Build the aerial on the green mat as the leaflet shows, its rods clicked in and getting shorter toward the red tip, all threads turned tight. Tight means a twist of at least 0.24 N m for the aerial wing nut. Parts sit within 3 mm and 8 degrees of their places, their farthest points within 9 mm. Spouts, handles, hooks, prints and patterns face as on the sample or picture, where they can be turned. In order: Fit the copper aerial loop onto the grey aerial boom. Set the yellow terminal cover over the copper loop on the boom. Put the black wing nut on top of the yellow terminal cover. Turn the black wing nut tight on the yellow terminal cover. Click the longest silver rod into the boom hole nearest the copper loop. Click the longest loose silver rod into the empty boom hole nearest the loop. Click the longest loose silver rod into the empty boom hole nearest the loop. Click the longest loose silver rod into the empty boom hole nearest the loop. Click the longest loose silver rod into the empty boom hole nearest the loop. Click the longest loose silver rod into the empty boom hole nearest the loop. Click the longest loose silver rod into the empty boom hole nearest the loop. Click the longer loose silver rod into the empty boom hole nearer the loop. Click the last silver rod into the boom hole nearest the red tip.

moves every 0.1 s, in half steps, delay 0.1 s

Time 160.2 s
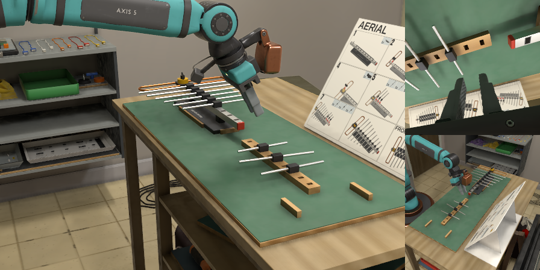C521 R531599548541590513471499596021

R545516386498506499500
R535526410
R524536438
R513542460
R506542479500502500500
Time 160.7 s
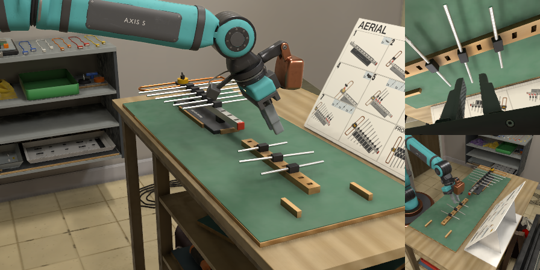C521 R539603529542590512473500596021

R501540490
R499528498
hold
hold
R498500499
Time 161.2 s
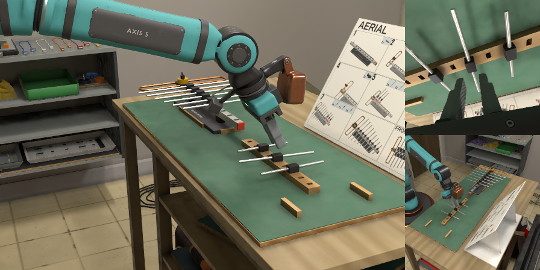C521 R540610527542590511474500597021

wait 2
R498508499
R499518502
R499530502
R499534502
R498534499
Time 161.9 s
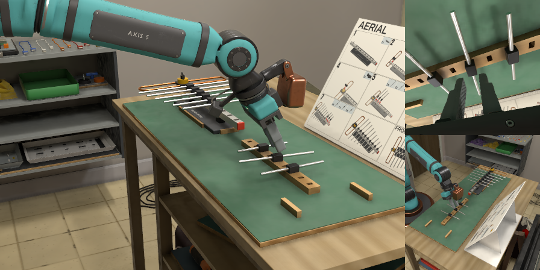C521 R540612528542590511474500597021

R498530499
hold
hold
R498502499
hold
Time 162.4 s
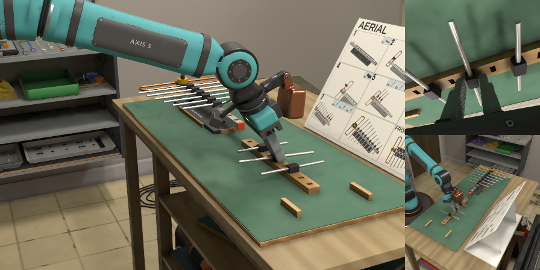C521 R540617528542590511474500597021

hold
hold
R498498501500500500479
hold
R498498499
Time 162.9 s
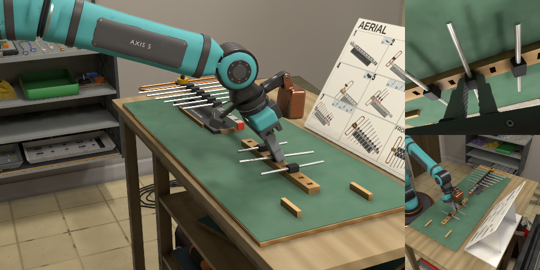C521 R540618528542590511474500597014

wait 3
R498496499
R498484499
R498470499
R498452499
R497438503
R492426514
R485420533
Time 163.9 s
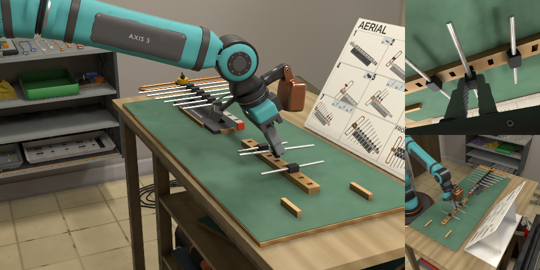C521 R540612528542590511474500597014

R471426563500496500500
R458440594501494498500
R450462617501492498500
R443480631500492500500
R442492637500492500500
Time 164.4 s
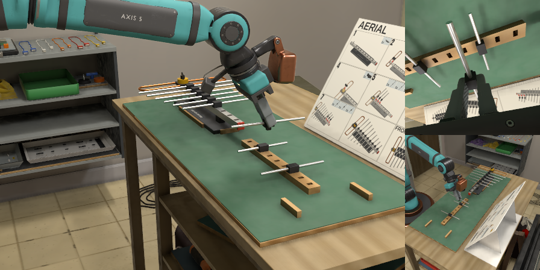C521 R535600539542590512472500596014

R439496640500492500500
R440496640500492500500
R438498640502492501500
R440498638502490501500
R442500632
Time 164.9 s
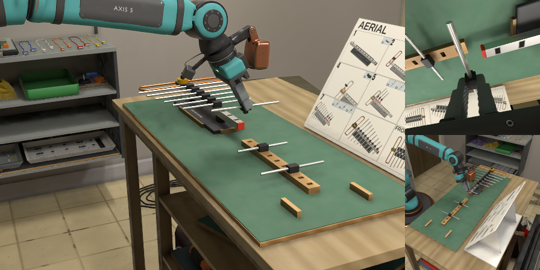C521 R524599565541590513468501595014

R447502621502492501500
R455506605500494500500
R465512583500494500500
R472518560
R482526536
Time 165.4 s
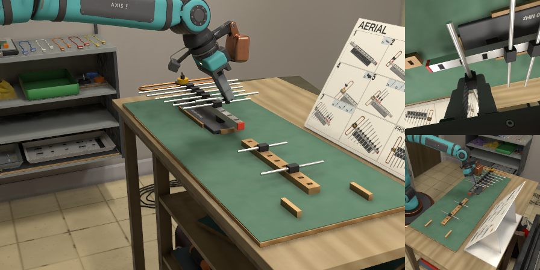C521 R515601587541590515463501593014

R491528518
R495522507
hold
hold
hold
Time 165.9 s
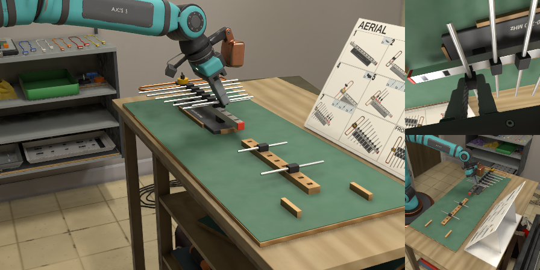C521 R513605592540590516462500593014

hold
hold
R499498497
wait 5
R499498497
hold
hold
R499502497
R500508500
R500514500
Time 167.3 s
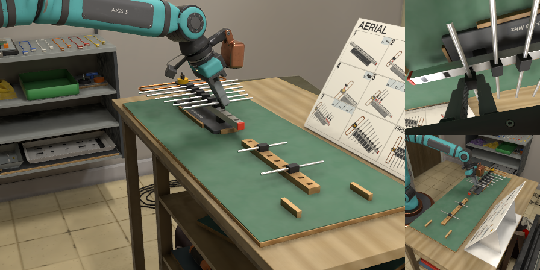C521 R513606592540590516462500593014

R500518500
R498524499
R498528499
R498532499502500501500
R498532499
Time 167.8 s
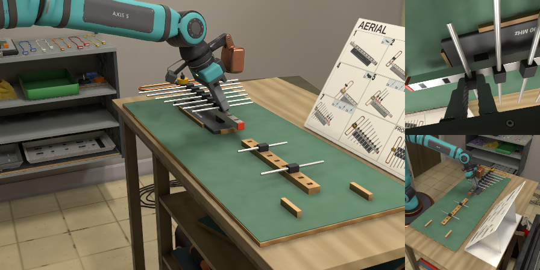C521 R513609592541590516462501593014

R498534499
R500532500
R498522499
R498514499
R498504499
R498494499
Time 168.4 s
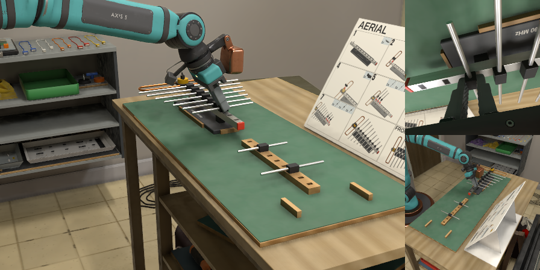C521 R513609592542589517462500593014

R498492499
hold
hold
hold
R498492499502500501510
R498492499502500501507
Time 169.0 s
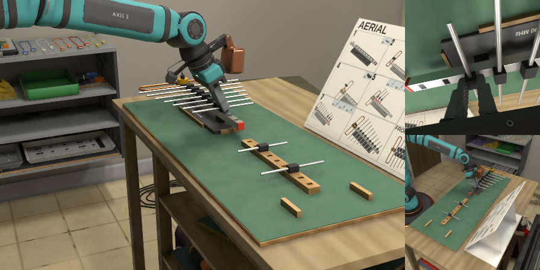C521 R513609592541590516462501593014

hold
hold
R498496499
R498484499
R499468497
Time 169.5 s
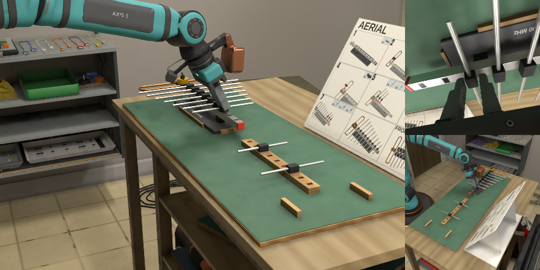C521 R513608592540590516462500593021

R503452488
R509444471
R524452441
R538464407
R548478381
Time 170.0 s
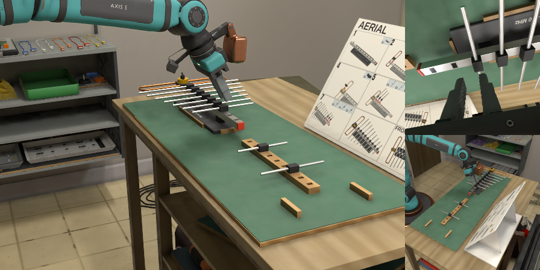C521 R515601588540590516462500593021

R553488366
R556494358
R556496357
R556498357
R556498357
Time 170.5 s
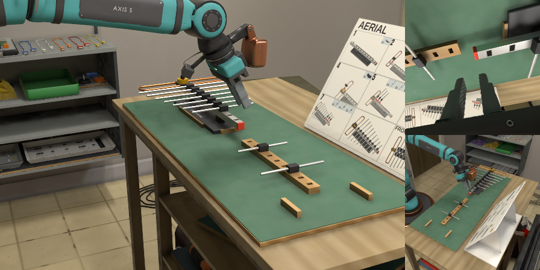C521 R525599563540590517462500593021

R556498357
R557498357
R557498357
R558498359
R555500367
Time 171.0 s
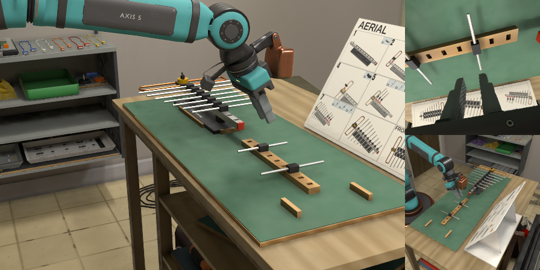C521 R536599537540590517462499593021

R548506377
R540516397
R529528419
R520536446
R512542466
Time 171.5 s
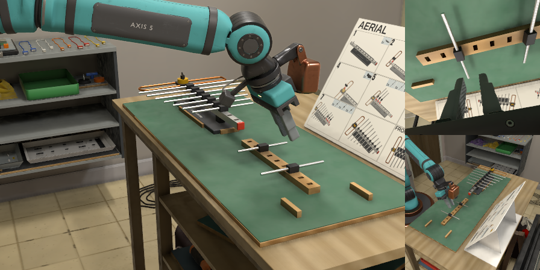C521 R545602516540590517462500593021

R505542483
R501538492
R499526497
hold
R497504501500498500500
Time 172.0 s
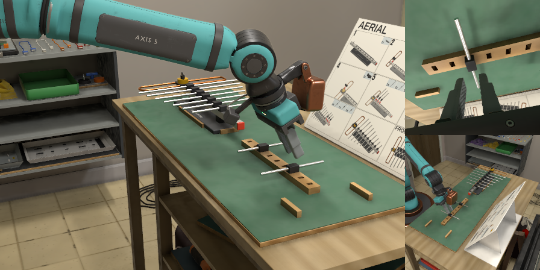C521 R546609513540590517462500593021

R497500501
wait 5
R497496503
hold
hold
R497506503
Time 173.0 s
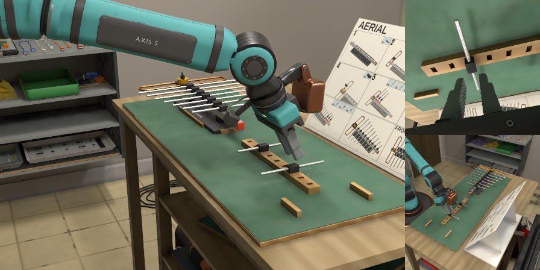C521 R546610513540590517461500592021

R497518503
R497530503500502500500
R497534501
R497532501
R497528501
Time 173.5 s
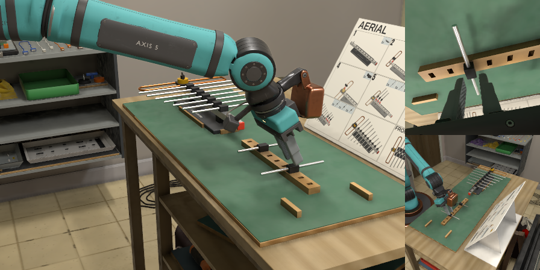C521 R546613513540590517462500592021

R497518501
hold
hold
hold
hold
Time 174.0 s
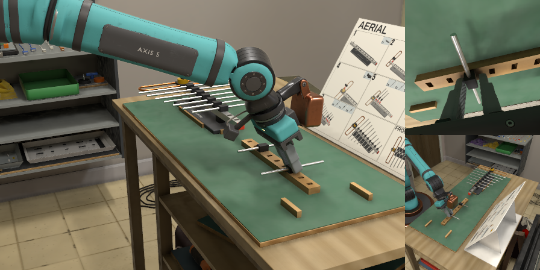C521 R546617513540590517462500593021

R497498501500500500479
hold
hold
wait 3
R497490501
R497478501
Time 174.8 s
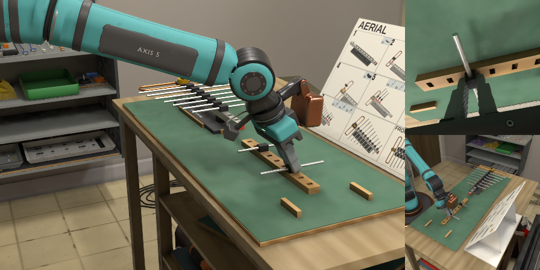C521 R546617513540590517462500593014

R497458501
R497442503
R493426512
R487416527
R475418557
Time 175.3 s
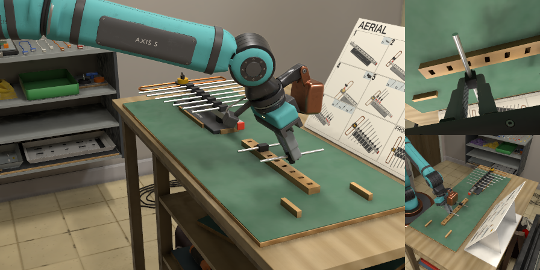C521 R546609514540590517462500593014

R459434589
R448456617
R441476636
R440488644
R436494647
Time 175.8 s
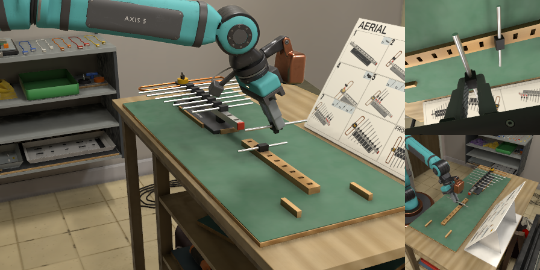C521 R538599532540590516462500593014

R436496647
R436498647
R436498647
R437498645
R440500638
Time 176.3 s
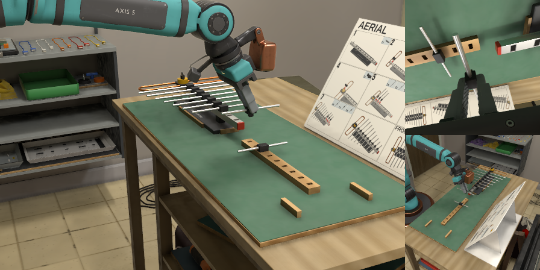C521 R527599559540590516463500593014

R445502625
R454508604
R465516581
R476524555
R485530531
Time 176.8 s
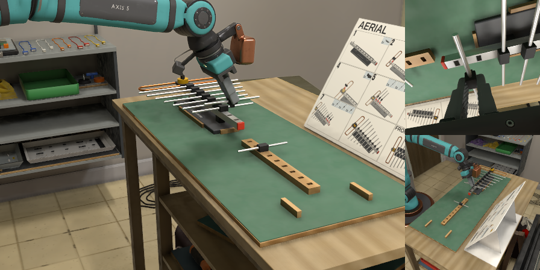C521 R518601580540590516462500593014

R492526514
R497518503
hold
hold
hold
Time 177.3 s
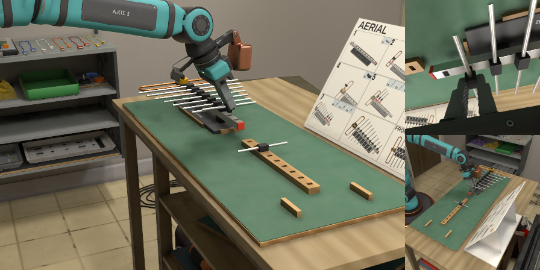C521 R517605583540590517462500593014

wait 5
R499496497
hold
hold
R497502497
R497508497
R497514497
R499520497
R499524497
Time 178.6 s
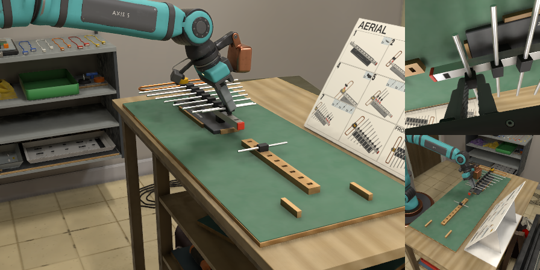C521 R517606583540590517462500593014

R499528497
R497532497
R497532497
R499534497
R497530497
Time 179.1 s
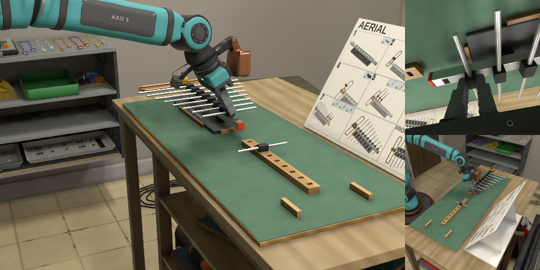C521 R517609583542589518462499593014

R499522497
R497512497
R497502497
R497494497
R497492497
hold
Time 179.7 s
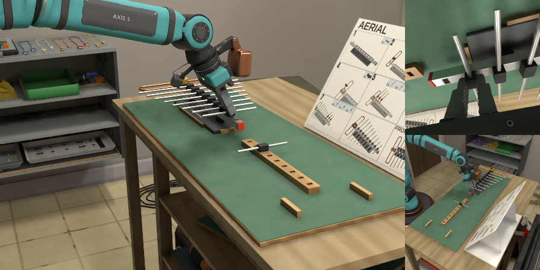C521 R517609583540590517462500593014

hold
hold
R497492497500500500510
R497492497500500500507
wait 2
R500496500
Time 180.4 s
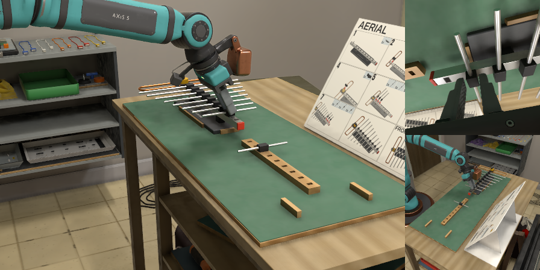C521 R517608583540590517462500593021

R498482499
R499466497
R503450486
R511444468
R527452433500498500500
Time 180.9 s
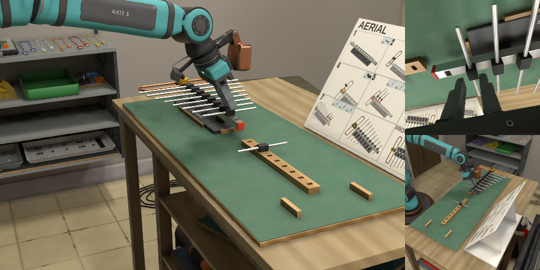C521 R517604582540590517462500593021

R541466400
R552480372
R556490359
R556498361
R551504368498498499500
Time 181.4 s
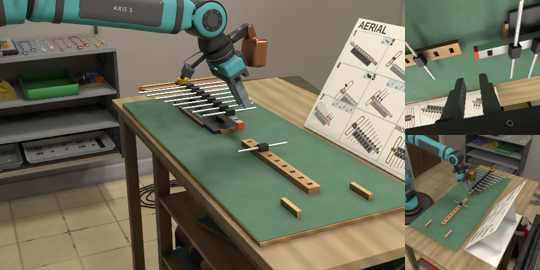C521 R525599563540590517461499592021

R544516390
R534528410
R523538440
R512544462
R507544479
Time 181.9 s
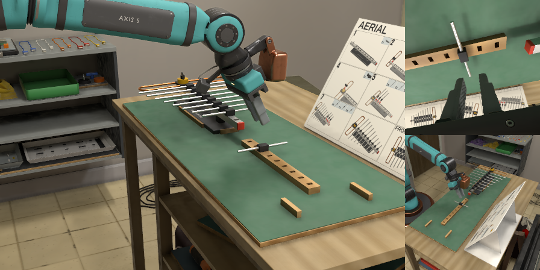C521 R533603544540590517460500592021

R502540490
R500530496
hold
hold
hold
